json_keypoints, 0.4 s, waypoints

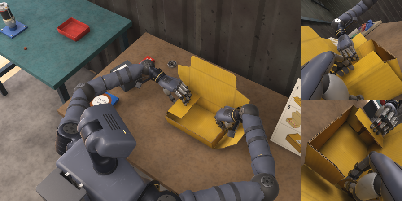R 589 -116 45, 15 1 -99, -3 100 1, 0, tips 17 40 123, 20 51 124, 8 50 125, -12 49 121, -27 48 109. L 571 108 75, 1 -55 -83, -1 83 -55, 58, tips 15 -11 125, 21 -83 125, 4 -84 124, -12 -83 122, -28 -85 109. Base. Camera -245 -552 1370, 44 46 -77, 64 -77 -9
{"right": {"points": [570.4, -117.2, 164.0, 589.3, -125.9, 45.4, 588.8, -105.9, 45.6], "thumb": [17.0, 39.6, 123.2], "index": [20.3, 51.3, 124.5], "middle": [8.0, 50.2, 124.7], "ring": [-11.8, 48.8, 120.6], "little": [-26.7, 47.5, 108.8]}, "left": {"points": [569.2, 174.8, 175.0, 570.5, 140.7, 53.5, 570.9, 75.7, 96.8], "thumb": [14.8, -10.5, 124.6], "index": [21.0, -83.4, 125.3], "middle": [3.9, -83.9, 124.2], "ring": [-12.3, -83.4, 121.8], "little": [-27.5, -85.3, 108.8]}, "base": [0.0, 0.0, 0.000]}

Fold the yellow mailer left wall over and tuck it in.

{"right": {"points": [574.0, -119.5, 149.4, 590.9, -128.9, 30.5, 590.4, -108.9, 30.6], "thumb": [20.9, 76.5, 101.5], "index": [19.5, 31.9, 114.4], "middle": [5.1, 39.0, 119.3], "ring": [-11.3, 45.8, 119.3], "little": [-26.7, 47.2, 107.8]}, "left": {"points": [572.5, 167.2, 165.9, 572.3, 139.2, 42.9, 573.2, 72.5, 82.6], "thumb": [14.8, -10.4, 124.5], "index": [21.0, -82.5, 125.2], "middle": [3.9, -83.3, 125.3], "ring": [-12.4, -83.8, 121.8]}}
